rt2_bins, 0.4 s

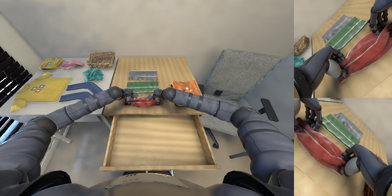R 556 -64 817, 0 7 -100, 97 23 1, 26, tips 15 26 124, 21 65 125, 4 71 125, -13 63 121, -28 65 109. L 562 116 817, -1 -7 -100, -98 19 -1, 34, tips 16 -24 124, 21 -72 125, 4 -74 125, -12 -68 122, -28 -70 109. Base. Head 0 52. Camera 125 0 1406, 61 0 -79, 0 -100 0

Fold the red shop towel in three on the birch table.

0 126 127 125 128 129 128 148 128 120 129 128 137 129 129 134 129 128 138 129 128 135 130 127 129 126 128 128 128 132 127 136 129 128 122 129 128 123 129 128 120 129 128 121 129 128 128 128 128 128
